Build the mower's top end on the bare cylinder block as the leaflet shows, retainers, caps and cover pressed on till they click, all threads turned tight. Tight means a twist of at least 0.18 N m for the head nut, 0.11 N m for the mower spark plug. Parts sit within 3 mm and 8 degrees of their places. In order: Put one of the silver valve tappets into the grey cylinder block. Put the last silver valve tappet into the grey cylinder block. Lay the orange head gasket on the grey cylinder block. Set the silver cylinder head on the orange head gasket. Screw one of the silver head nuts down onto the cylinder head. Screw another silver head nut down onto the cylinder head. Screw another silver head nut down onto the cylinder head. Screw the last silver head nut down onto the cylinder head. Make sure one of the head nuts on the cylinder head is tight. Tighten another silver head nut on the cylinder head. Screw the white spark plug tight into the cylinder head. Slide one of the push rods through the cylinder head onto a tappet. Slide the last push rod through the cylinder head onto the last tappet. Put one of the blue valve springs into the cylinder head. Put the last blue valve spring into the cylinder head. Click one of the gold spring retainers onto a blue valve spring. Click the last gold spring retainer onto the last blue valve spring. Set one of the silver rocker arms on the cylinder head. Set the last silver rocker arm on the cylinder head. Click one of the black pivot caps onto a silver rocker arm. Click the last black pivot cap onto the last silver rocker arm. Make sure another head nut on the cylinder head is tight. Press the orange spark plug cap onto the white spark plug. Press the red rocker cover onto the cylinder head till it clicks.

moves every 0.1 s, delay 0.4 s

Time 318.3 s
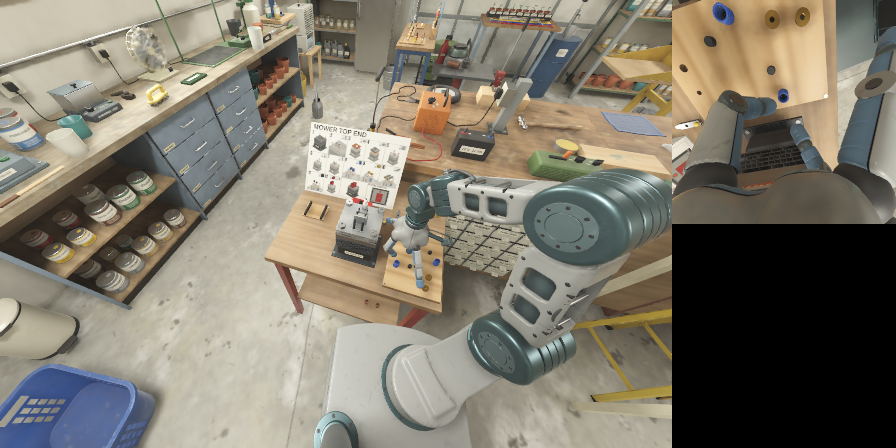C553 R550665343500600499402500478034t500474657i624500638m500526657r376500638e570553293

hold
R500506500t500502499m500497499
R500513500t500505498i497500503m500493497r503500503
R500516500t500501500i500500499m500498500r501500500
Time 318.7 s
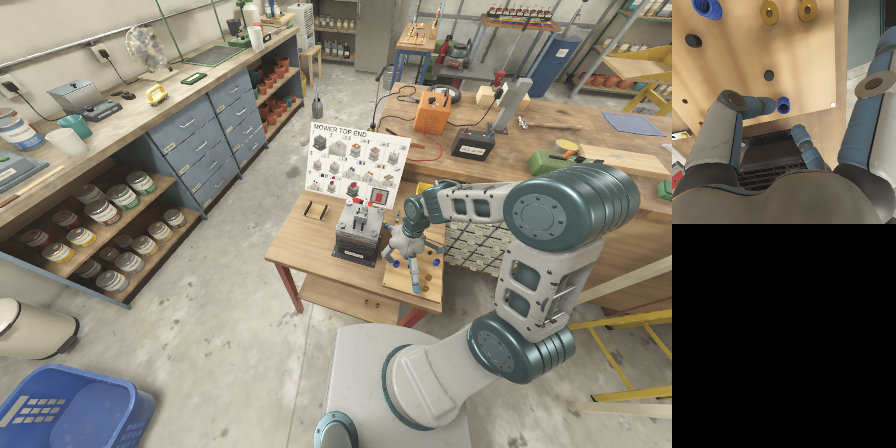C553 R550672343500600500402500478036t500473657i624500638m500528657r376500638e568555297

R500515501t500503499i498500501m500495498r502500502
R500512500t500498501i501500499m500502501r499500499
R500508500t500502499i499500501m500496499r501500500
Rt500499501i502500499m500501501r498500498
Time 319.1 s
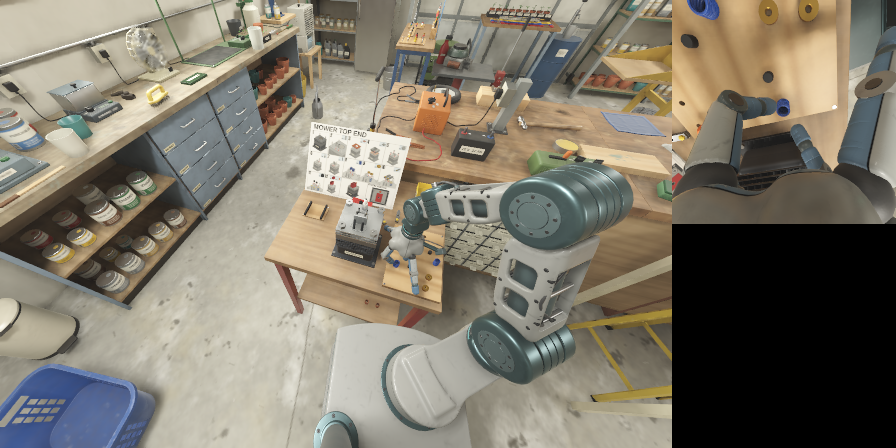C553 R550675343500600500402500478031t500475657i623500639m500525657r376500639e568556299

R500501500t500502499i498500502m500496499r501500501
Rt500502501i501500499m500499501r498500499
Rt500503501m500498501
hold
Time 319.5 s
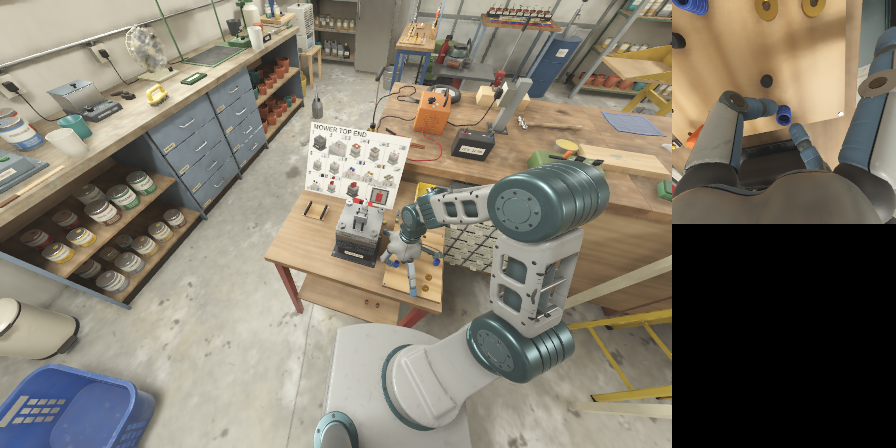C553 R550680343500600500402500478028t500476656i623500639m500523656r377500639e566558302

Rt500504500m500497501
Rt500505500m500496501
Rt500505500m500496500
Rt500501499m500499499
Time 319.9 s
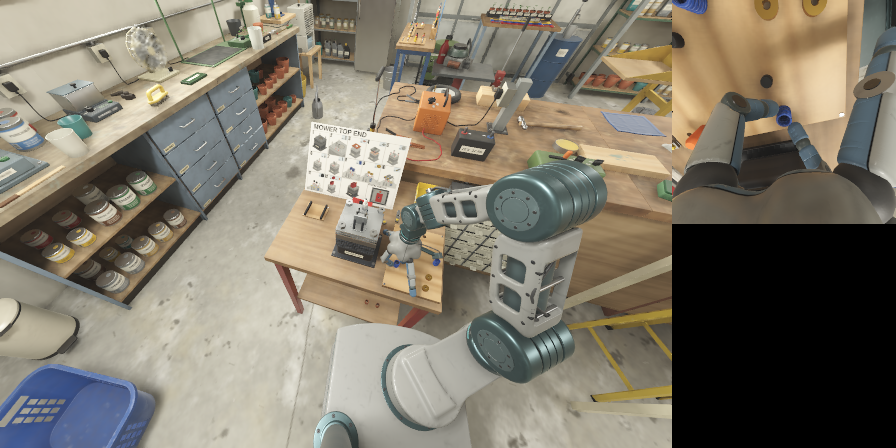C553 R550681343500600500402500478024t500478657i623500639m500521657r376500639e566558303

Rt500503498i499500501m500494496r501500501
Rt500505497i495500504m500490495r505500505
Ri493500506r507500506
Ri493500506r507500506
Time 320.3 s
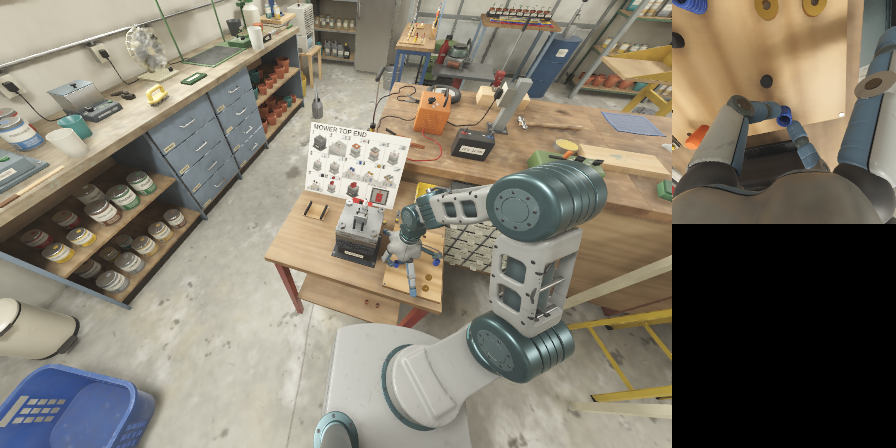C553 R550680343500600500402500478018t500482658i624500639m500519658r376500638e566558303

Ri493500505r507500505
Ri493500505r507500505
R500498500i493500505r507500505
R500489500i493500505r507500505
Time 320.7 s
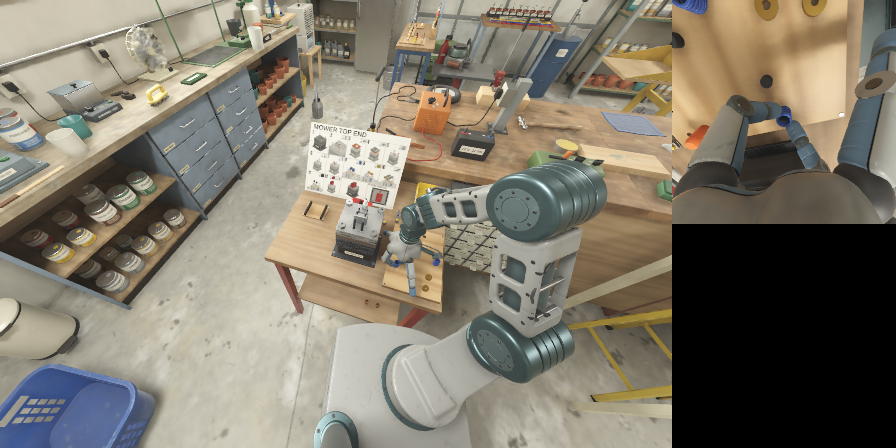C553 R550680343500600500402500478016t500482657i620500642m500517657r380500642e566558303

R500478500i493500505r507500505
R500464500
R499453501
R498444502i502500499r499500499
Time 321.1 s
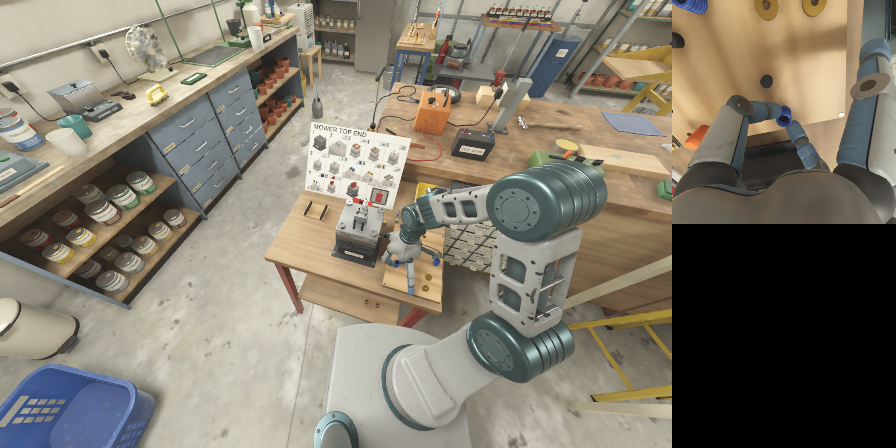C553 R550680343500600500402500478016t500482657i612500648m500517657r388500648e566558303

R496439503e512492470
R494438505i504500498r499500499e509495476
R493437506r502500501
R490438509500499500500r504500502
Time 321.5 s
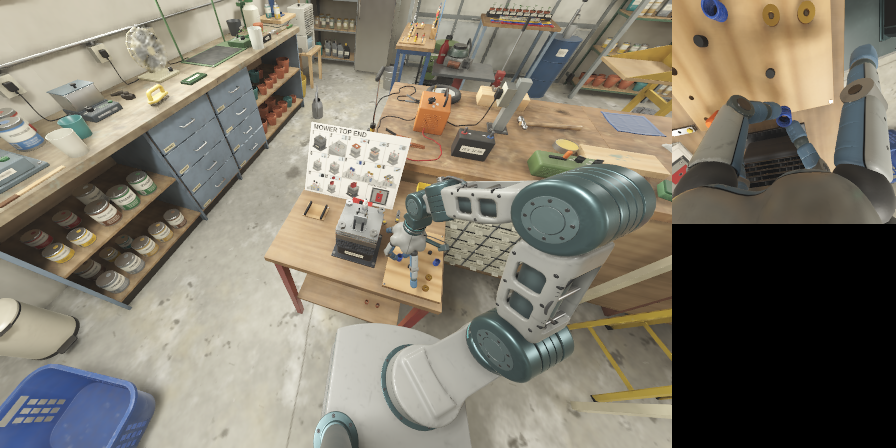C553 R550666343500600500402500478016t500482657i605500653m500517657r395500653e570553293

R487439510
R485439511499499500500m500492497r504500502
R483440514r504500502
R480442517
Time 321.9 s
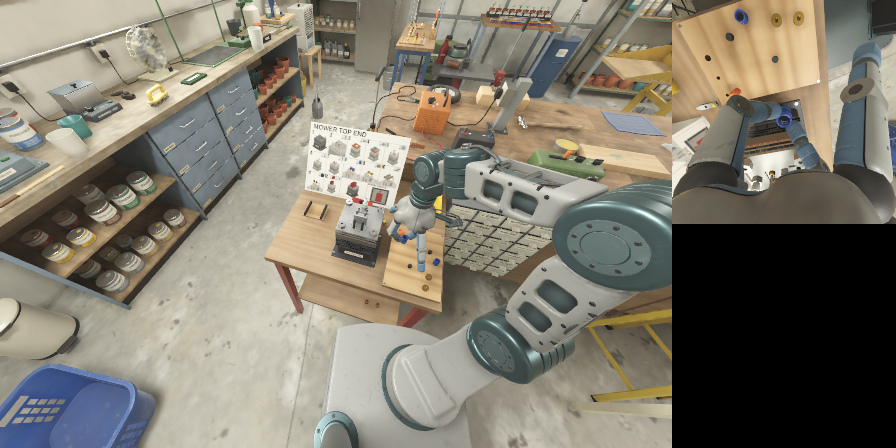C553 R548639345500600500402500478016t500482657i608500651m500517657r394500652e574549282

R477444519m500492496r503500501
R472448522
R466454525500499500500r503500501
R462473530500499499500
